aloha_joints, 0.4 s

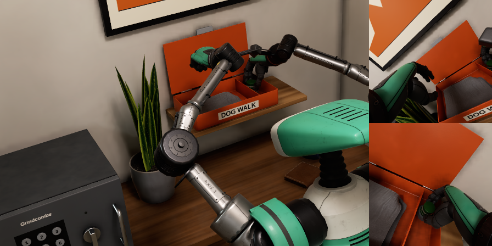R joints 131 43 -95 77 82 -65 50, 693 -207 273, 21 21 -95, 97 -16 18, 30, tips 15 22 124, 24 68 126, 6 67 126, -10 43 56, -22 42 51. L joints 143 23 -91 83 69 -72 60, 621 12 404, 49 -3 -87, -87 7 -49, 34, tips 15 -22 124, 24 -71 125, 6 -71 126, -10 -40 66, -21 -39 60. Torso joints 171. Base. Camera -691 766 1075, 78 -39 -48, -50 -86 -11
[2.503, 0.406, -1.595, 1.447, 1.211, -1.262, 1.047, 0.36, 0.015, -0.022, 0.124, 0.024, -0.071, 0.125, 0.006, -0.071, 0.126, -0.010, -0.040, 0.066, -0.021, -0.039, 0.060, 2.280, 0.758, -1.666, 1.342, 1.437, -1.132, 0.866, 0.32, 0.015, 0.022, 0.124, 0.024, 0.068, 0.126, 0.006, 0.067, 0.126, -0.010, 0.043, 0.056, -0.022, 0.042, 0.051, 0.171, 0.000, 0.000, 0.000]

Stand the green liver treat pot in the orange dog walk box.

[2.503, 0.407, -1.595, 1.447, 1.211, -1.262, 1.047, 0.36, 0.015, -0.022, 0.124, 0.024, -0.071, 0.125, 0.006, -0.072, 0.125, -0.010, -0.040, 0.066, -0.021, -0.040, 0.059, 2.280, 0.758, -1.666, 1.343, 1.436, -1.131, 0.867, 0.38, 0.015, 0.020, 0.124, 0.024, 0.071, 0.126, 0.006, 0.072, 0.126, -0.010, 0.043, 0.056, -0.021, 0.042, 0.051, 0.171, 0.000, 0.000, 0.000]
